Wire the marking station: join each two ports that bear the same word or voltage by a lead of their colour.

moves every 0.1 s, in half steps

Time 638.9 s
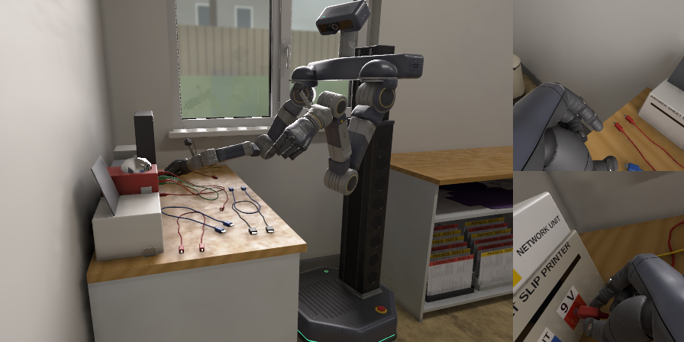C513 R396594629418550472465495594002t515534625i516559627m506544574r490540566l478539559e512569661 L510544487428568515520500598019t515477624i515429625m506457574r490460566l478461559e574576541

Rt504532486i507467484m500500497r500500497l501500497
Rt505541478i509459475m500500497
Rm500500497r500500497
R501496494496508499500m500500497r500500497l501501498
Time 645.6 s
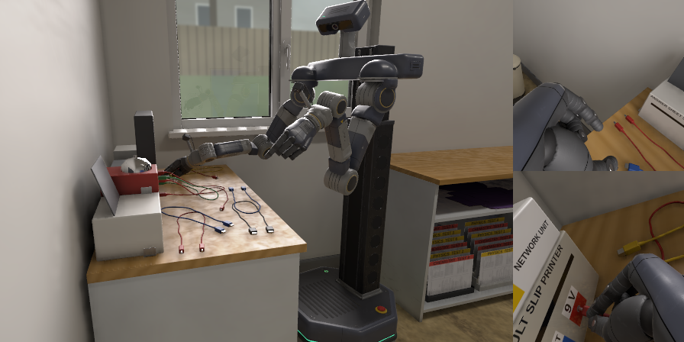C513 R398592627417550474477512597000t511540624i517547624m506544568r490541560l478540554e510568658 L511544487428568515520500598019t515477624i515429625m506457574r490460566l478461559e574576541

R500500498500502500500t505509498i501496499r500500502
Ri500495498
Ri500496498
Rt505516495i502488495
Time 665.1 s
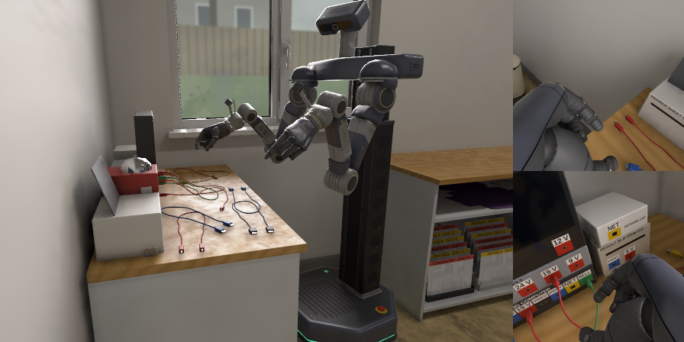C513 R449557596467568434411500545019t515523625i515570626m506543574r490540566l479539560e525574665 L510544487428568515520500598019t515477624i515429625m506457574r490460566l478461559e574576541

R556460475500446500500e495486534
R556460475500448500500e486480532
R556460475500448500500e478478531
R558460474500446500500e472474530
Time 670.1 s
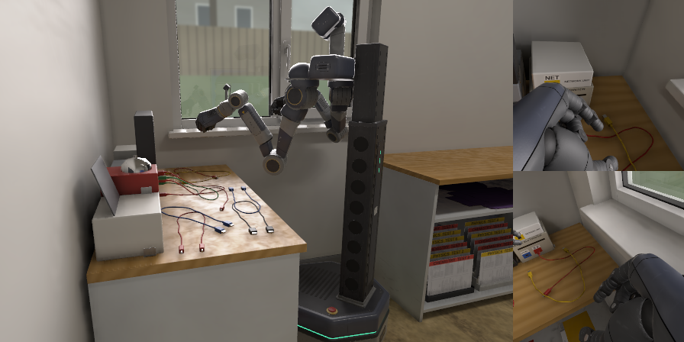C513 R526532694467568434410500544019t515523625i515570626m506543574r490540566l479539560e613560731 L444544641479568570596500529019t515477624i515429625m506457574r490460566l478461559e521576610

L479508489500490500500
L458516480500480500500
L439524472500470500500
L422534465500460500500
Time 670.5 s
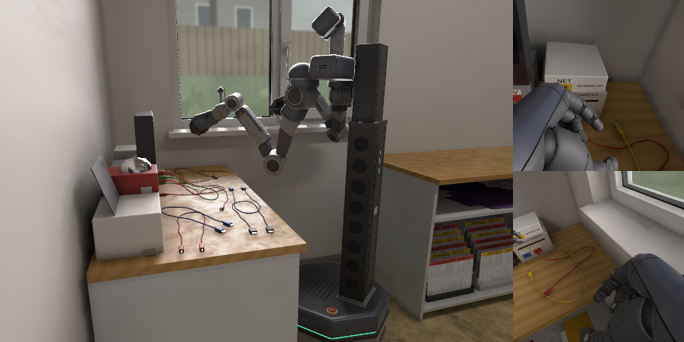C513 R526532694467568434410500544019t515523625i515570626m506543574r490540566l479539560e613560731 L435548637470569566591500542020t515478624i515429625m506457574r490460566l478461559e521576610

L416538462500452502500
L436538469502448502500
L464538479502446500500
L482536483500446500500
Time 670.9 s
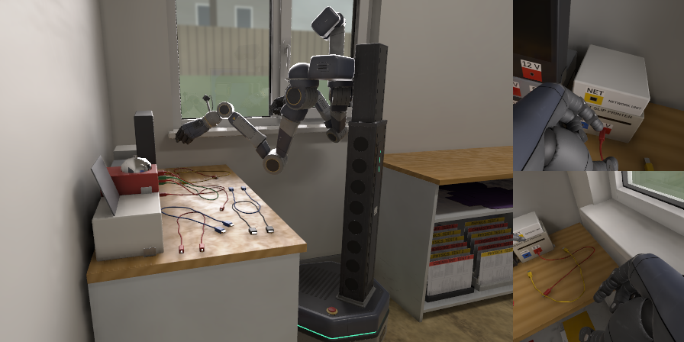C513 R526532694467568434410500544019t515523625i515570626m506543574r490540566l479539560e613560731 L420557630448568551569499572020t515478624i515429625m506457574r490460566l478461559e522576612

L486536486500446502500
L486536486500446502500
L486536486500446500500
L484536486500446500500
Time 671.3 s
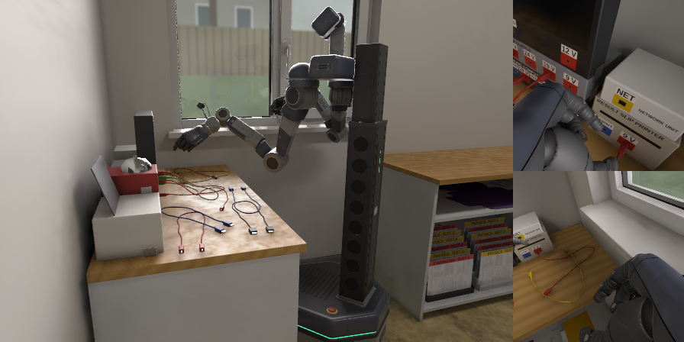C513 R527532694467568434410500544019t515523625i515570626m506543574r490540566l479539560e613560731 L416565626432568526535500594020t515478624i515429625m506457574r490460566l478461559e522574617

L486536486500448500500
L499540490500448500500
L519546494500446500500
L546552504500446500500
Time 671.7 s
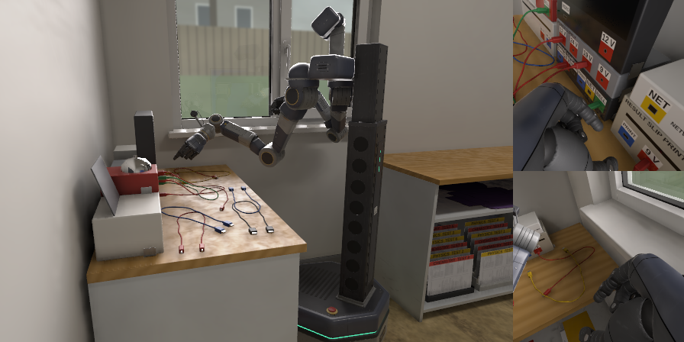C513 R526532694467568434410500544019t515523625i515570626m506543574r490540566l479539560e613560731 L416574623427568496496500600020t515478624i515429625m506457574r490460566l478461559e518570623

L563560511502450502500
L553562509502460502500
L534558505500474500500
L514544500500486498500
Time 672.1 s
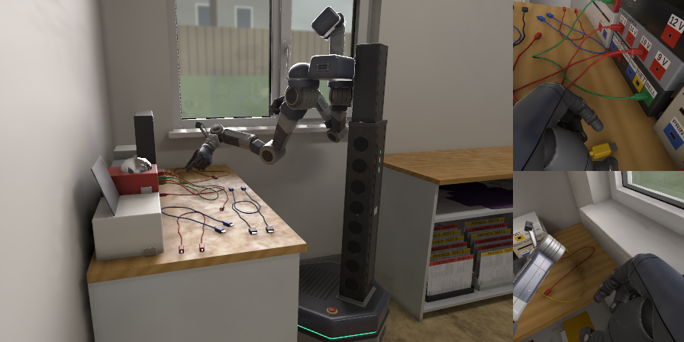C513 R527532695467568434410500544019t515523625i515570626m506543574r490540566l479539560e613560731 L426587625431567475466501594020t515478624i515429625m506457574r490460566l478461559e519568627

L503530496
L499514496
hold
hold
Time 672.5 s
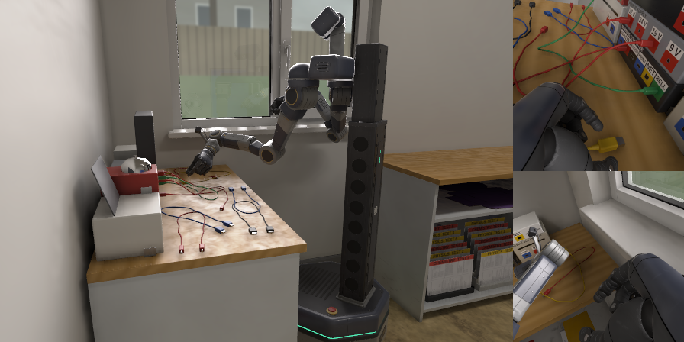C513 R527532695467568434410500544019t515523625i515570626m506543574r490540566l479539560e613560731 L427592624432568473464501593020t515478624i515429625m506457574r490460566l478461559e518568627

L497508492502500500500t500496500i500504500
L492518483t500495500i500505500
L493524479t500495500i500505500
L494526481502502500500t500496500i500505500
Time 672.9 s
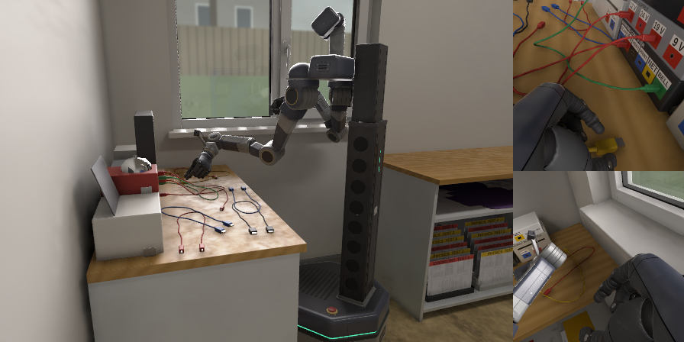C513 R526532695467568434410500544019t515523625i515570626m506543574r490540566l479539560e613560731 L425596621432568474464500593013t515473624i515434625m506457574r490460566l478461559e518569625

L498526488t500496500i500505500
L501522494t500496500i500505500
L500512498t499496500i500505500
Lt499496500i500505500
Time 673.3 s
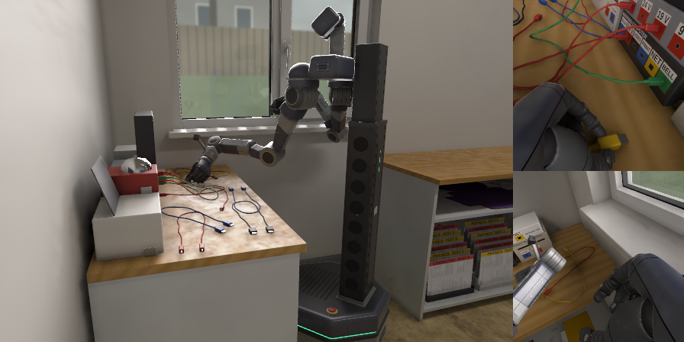C513 R526532695467568434410500544019t515523625i515570626m506543574r490540566l479539560e613560731 L425600620431568475465499594006t515469624i515439626m506457574r490460566l478461559e519570624

Lt500496500i501506500
Lt501495498i501507498
Lt502483494i503518493m500500498r500500498l501499498
Lt503471488i505527486m500500497r500500497
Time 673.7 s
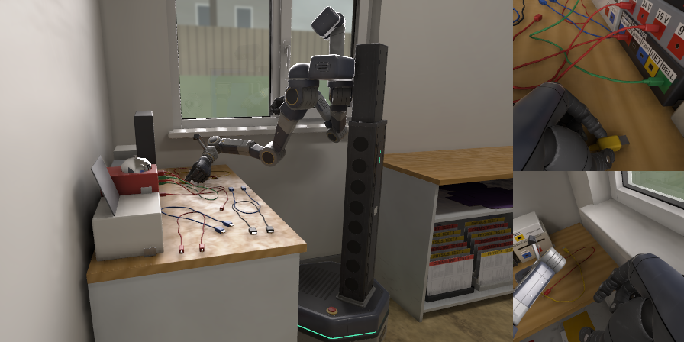C513 R526532695467568434410500544019t515523625i515570626m506543574r490540566l479539560e613560731 L425600620431568475465499594004t515468624i516442625m506456573r490460565l479461559e519570624

Lt504468486i506529485m500500497l501499497
Lt504468486i506529485m500500497r500500497
L500496500m500500497r500500497l500500498
L500488498502500500500m500500497l500500498
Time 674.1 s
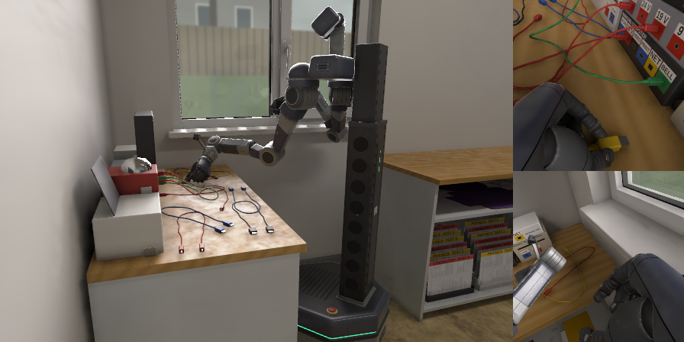C513 R526532695467568434410500544019t515523625i515570626m506543574r490540566l479539560e613560731 L425599620431568475465499594003t515467624i516443625m507456569r490460561l479460556e519570624

L499476496m500500497r500500497l500500498
L486460486
L467446473m500500497r500499497l500499498
L443442456
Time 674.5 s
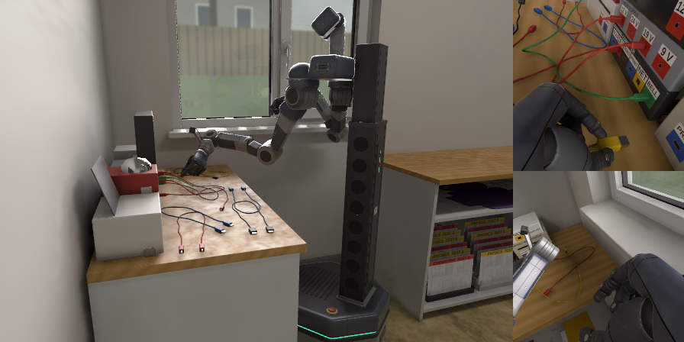C513 R527532695467568434410500544019t515523625i515570626m506543574r490540566l479539560e613560731 L420590617431568476465498594003t515467624i516443625m507456566r490459558l478459553e516568625

L427446440
L448460418498502500500m500499497r500499498l500499498
L483474401
L520492396
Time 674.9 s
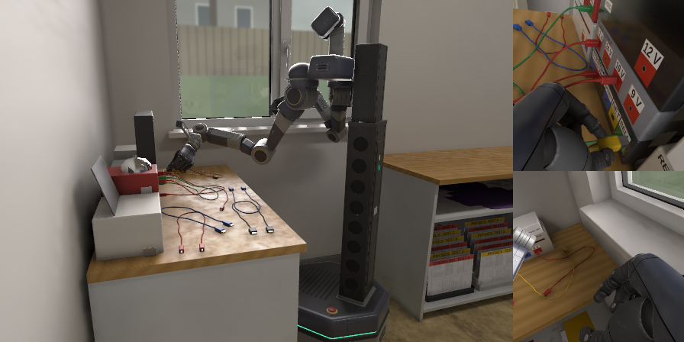C513 R526532694467568434410500544019t515523625i515570626m506543574r490540566l479539560e613560731 L411582598431569476466499594003t515467624i516443625m507455563r490458556l478458551e509567621

L541506403r500498499
L527532433
L503550466498500500500
L493546489
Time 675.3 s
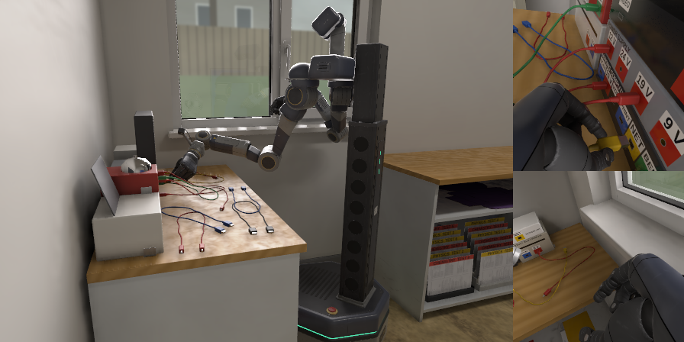C513 R527531694467568434410500544019t515523625i515570626m506543574r490540566l479539560e613560731 L415590586431568475466500594003t515467624i516443625m507455563r490457556l478458551e516573614

L494530497
L498514498
hold
hold
Lt505468485
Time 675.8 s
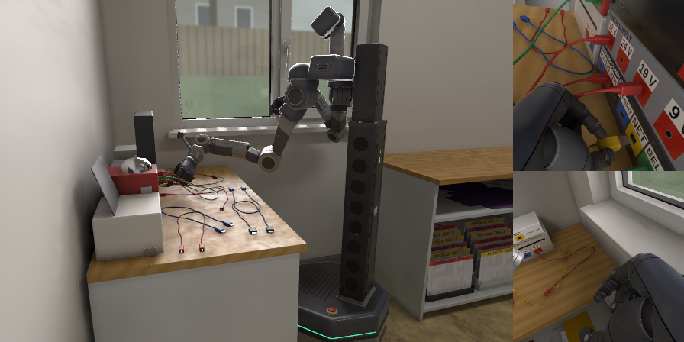C513 R527531694467568434410500544019t515523625i515570626m506543574r490540566l479539560e613560731 L414593586431568475466500594003t515467624i516443625m507455563r490457556l478458551e516573613

hold
hold
L502498500
L502496500
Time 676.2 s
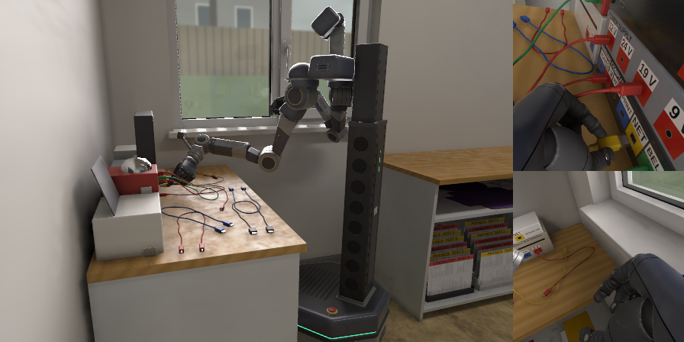C513 R526532694467568434410500544019t515523625i515570626m506543574r490540566l479539560e613560731 L414593586431568475466500594003t515467624i516442625m507455563r490457556l478458551e516573613

hold
hold
hold
L500502498501496504500
L499506496501494506500
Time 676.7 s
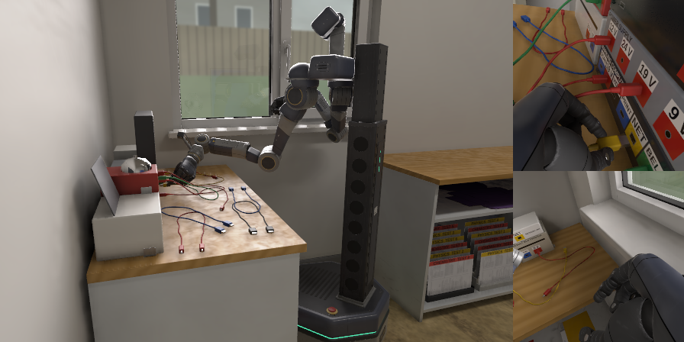C513 R526532694467568434410500544019t515523625i515570626m506543574r490540566l479539560e613560731 L414593586431568475465499594003t515467624i516442625m507455563r490457556l478458551e516573613

hold
hold
hold
L501498496
L499496496502498498500
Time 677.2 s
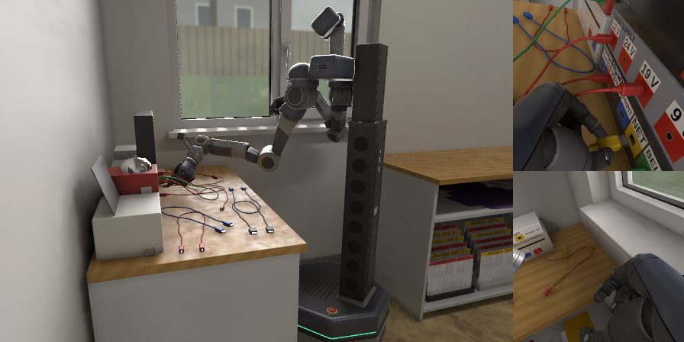C513 R526532694467568434410500544019t515523625i515570626m506543574r490540566l479539560e613560731 L414593585430567474463499593003t515467624i516442625m507455563r490457556l478458551e515573613

L497496495
L494498497
L492500497
L493502495t506469486
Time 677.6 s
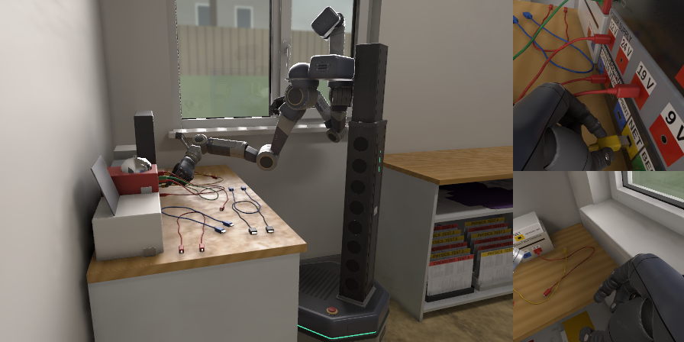C513 R526532694467568434410500544019t515523625i515570626m506543574r490540566l479539560e613560731 L412593585431567474463498593003t515467624i516442625m507455563r490457556l478458551e513572614

L495500495502498500500
L494498497504496503500
L494498499504494503500
L492498499504492501500
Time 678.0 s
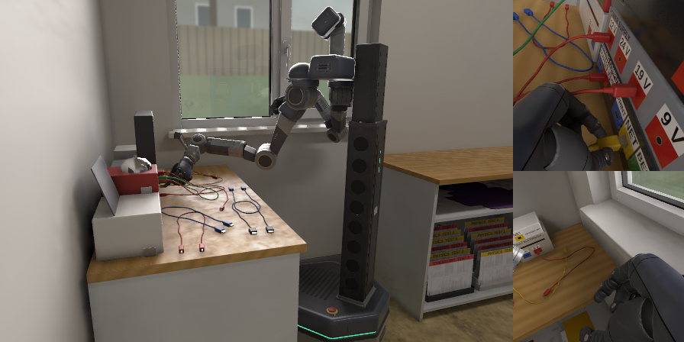C513 R527531695467568434410500544019t515523625i515570626m506543574r490540566l479539560e613560731 L411593585431567473460496592003t515467624i516442625m507455563r490457556l478458551e512571614

L491500493506496503500
L491502489509500505500
L491502491
L491500495502496500500
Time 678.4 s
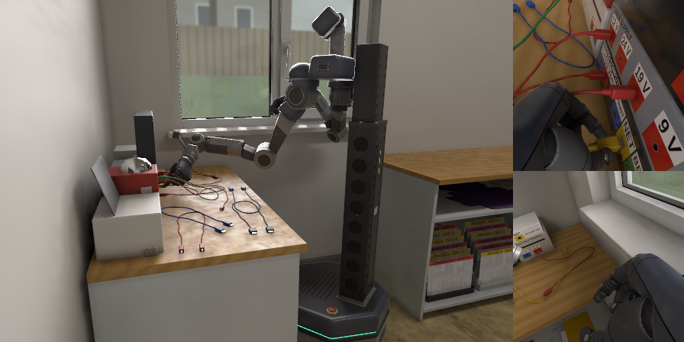C513 R527531695467567434410500544019t515523625i515570626m506543574r490540566l479539560e613560731 L410593584430567475459491591003t514466624i516442625m507455563r490457556l478458551e511570615

L490500497t505468486i506531484
hold
hold
hold
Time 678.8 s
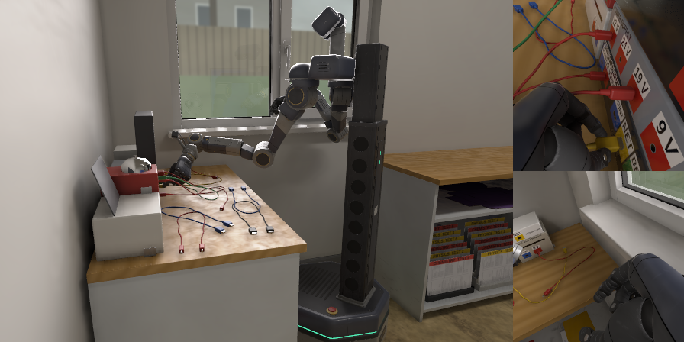C513 R527532695467567434410500544019t515523625i515570626m506543574r490540566l479539560e613560731 L410593584431568473457491590002t512466623i516442625m507455563r490457556l478458551e509569615

hold
L490500501499498504500t508465484i507535481
L486500502499494508500t508463481i507537478
L486502496505498511500i508538477
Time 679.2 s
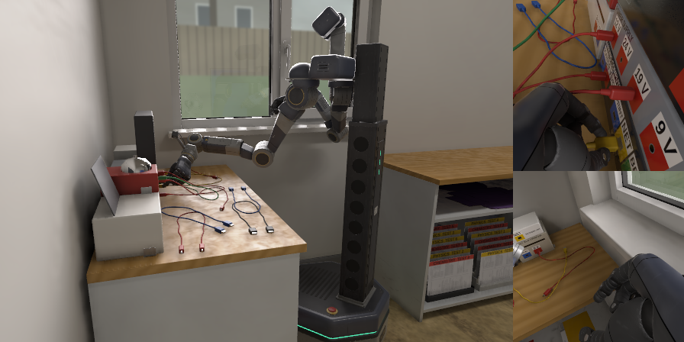C513 R527531695467567434410500544019t515523625i515570626m506543574r490540566l479539560e612560731 L410593584431566471454491589002t511465623i516441626m507455563r490457556l478458551e509569615

L485506490508504513500
L482504496505500511500t510464482i508539477
L479500503501492506500t510464482
L478502499505498507500
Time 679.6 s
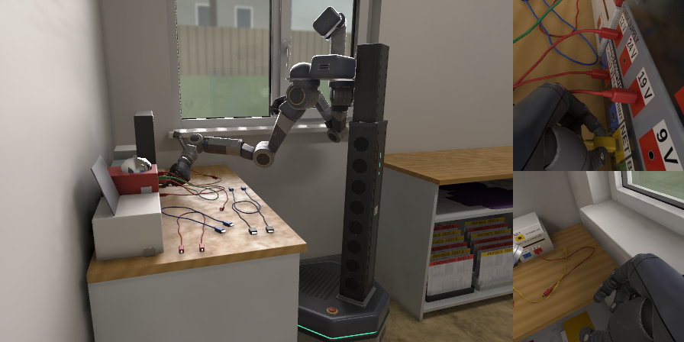C513 R527531695467567434410500544019t515523625i515570626m506543574r490540566l479539560e612560731 L409593584428563471452485587000t508462622i516439626m507455563r490457556l478458551e508569615

L479504491509506507500e499498504
L479504491507504505500
L476504495502498502500
L476504497
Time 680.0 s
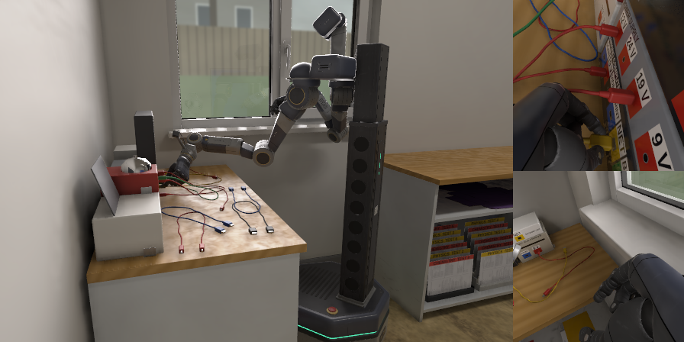C513 R527531695467567434410500544019t515523625i515570626m506543574r490540566l479539560e612560731 L408593584426562473453481586000t505459621i516438626m507455563r490457556l478458551e508568616

hold
hold
L482504496
L484504496500502502500t514470485
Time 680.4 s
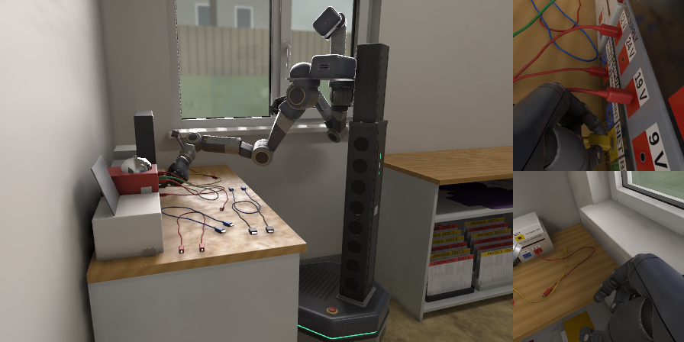C513 R527531695467567434410500544019t515523625i515570626m506543574r490540566l479539560e612560731 L408593584427562473452481586000t505459620i516438626m507455563r490457556l478458551e508568617

L492502497t513479491i506534484m500500502r499501502l500501501
L500500498500500500500t511497500i502514495m500501504r500502506l501501503
L500498498t510510504i499499499m500501509r500501506l501503506
Lt510512503i499497499m500501506r500502508l501502507
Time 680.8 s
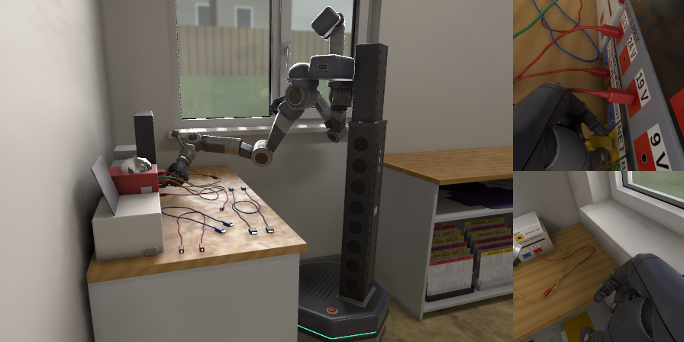C513 R526532694468568434410500544019t515523625i515570626m506543574r490540566l479539560e612560731 L408593583427562472451481585004t511466623i515437626m507456569r490458561l479461555e508568617

L498498498t509510502i499496499
Lt504506501m499500502
L504500499498504500500t501502500l500500502
L508500499494510499500m500500502
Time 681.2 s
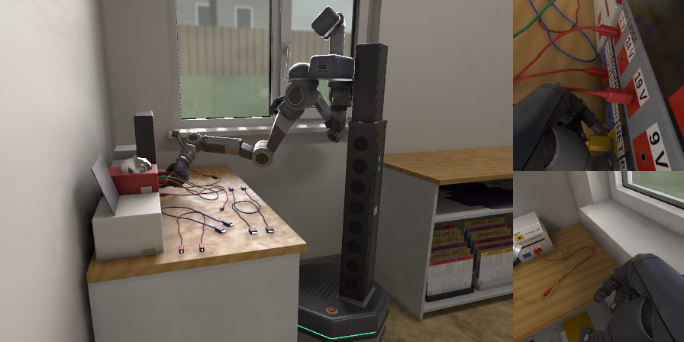C513 R526531694467568434410500544019t515523625i515570626m506543574r490540566l479539560e613560731 L408593584426562473454482587012t516472624i515435625m506456572r490460566l479461560e509568616

L518502498486520496500i500500501m500500502
L528504500478530495500t499499500m500500502l501499501
L530504500478534495500i500501500l501499500
L526502500480530495500
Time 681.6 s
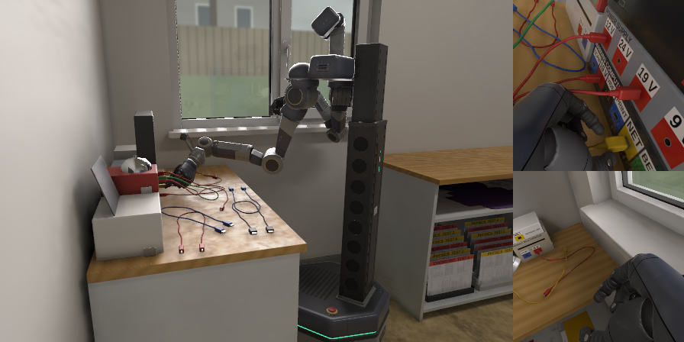C513 R527531694467568434410500544019t515523625i515570626m506543574r490540566l479539560e613560731 L413593584424562481473497596011t516472624i515435625m506457574r490460566l479461560e519575611

L514500500488518498500l500500499
L504500501
hold
L502500498500500500500
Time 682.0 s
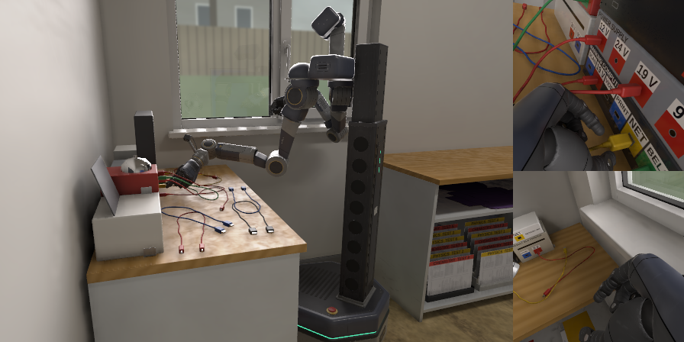C513 R526532694467568434410500544019t515523625i515570626m506543574r490540566l479539560e613560731 L414593584423561483478500598011t515471624i515435625m506457574r490460566l479461560e523577609

hold
Lt500496500i500503500
L500498500502496500500i500504500
L498500502502492500500t499496500i500504500
